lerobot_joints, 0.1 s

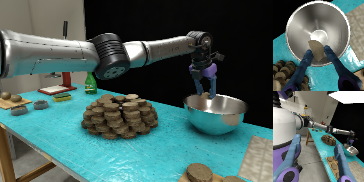R joints 49 25 -19 113 -53 80 -34, 356 -69 424, -39 92 -7, 92 39 1, 100. L joints 79 39 -46 28 -132 76 12, 684 609 180, 35 20 -92, 49 -87 0, 35. Torso joints 232. Camera 311 -44 385, 14 95 -28, 99 -15 1
{"right_j1.pos": 49.4, "right_j2.pos": 24.9, "right_j3.pos": -18.8, "right_j4.pos": 112.5, "right_j5.pos": -53.1, "right_j6.pos": 79.5, "right_j7.pos": -33.9, "right_grip.pos": 100, "left_j1.pos": 79.3, "left_j2.pos": 39.4, "left_j3.pos": -46.4, "left_j4.pos": 28.3, "left_j5.pos": -131.6, "left_j6.pos": 75.7, "left_j7.pos": 12.1, "left_grip.pos": 35, "t1.pos": 231.7}

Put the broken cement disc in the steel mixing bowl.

{"right_j1.pos": 49.4, "right_j2.pos": 24.9, "right_j3.pos": -18.8, "right_j4.pos": 112.5, "right_j5.pos": -53.1, "right_j6.pos": 79.5, "right_j7.pos": -33.9, "right_grip.pos": 100, "left_j1.pos": 78.7, "left_j2.pos": 39.5, "left_j3.pos": -46.4, "left_j4.pos": 28.5, "left_j5.pos": -131.5, "left_j6.pos": 75.2, "left_j7.pos": 12.2, "left_grip.pos": 0, "t1.pos": 231.6}
